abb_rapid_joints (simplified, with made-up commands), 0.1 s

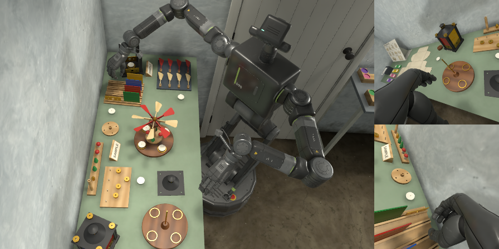R joints 44 98 -67 89 104 -30 -12, 379 -599 156, 0 0 -100, 100 -3 0, 18, tips 15 30 124, 21 64 125, 4 63 125, -12 64 122, -27 66 109. L joints 86 53 -78 116 59 -81 62, 484 203 286, 0 0 -100, -100 0 0, 96, tips 15 12 123, 21 -106 124, 4 -106 125, -13 -107 122, -28 -104 102. Torso joints 364. Base. Camera 1057 492 1521, -45 -37 -81, -73 67 10
T_ROB_R: MoveAbsJ [43.6,97.6,-66.8,89.3,104.0,-30.4,-11.7], v10, fine, tool0;
T_ROB_R: g_MoveTo 18.5;
T_ROB_R: Set_thumb [14.8,30.0,124.1];
T_ROB_R: Set_index [20.6,63.6,125.3];
T_ROB_R: Set_middle [3.6,63.3,124.9];
T_ROB_R: Set_ring [-12.2,64.2,122.0];
T_ROB_R: Set_little [-27.1,65.8,108.7];
T_ROB_L: MoveAbsJ [86.2,53.3,-77.9,115.6,59.1,-81.2,62.1], v10, fine, tool0;
T_ROB_L: g_MoveTo 96.0;
T_ROB_L: Set_thumb [15.1,12.0,123.1];
T_ROB_L: Set_index [21.1,-105.7,124.2];
T_ROB_L: Set_middle [4.0,-106.2,125.3];
T_ROB_L: Set_ring [-12.5,-106.9,121.5];
T_ROB_L: Set_little [-28.1,-104.4,102.2];
Set_torso [363.7];
Set_base [0.0,0.0,0.0];

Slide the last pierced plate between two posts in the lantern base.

T_ROB_R: MoveAbsJ [46.0,94.0,-67.1,84.2,114.9,-35.3,-31.3], v300, fine, tool0;
T_ROB_R: g_MoveTo 18.2;
T_ROB_R: Set_thumb [14.9,29.9,124.1];
T_ROB_R: Set_index [20.5,63.7,125.3];
T_ROB_R: Set_middle [3.6,63.4,124.9];
T_ROB_R: Set_little [-27.0,66.0,108.7];
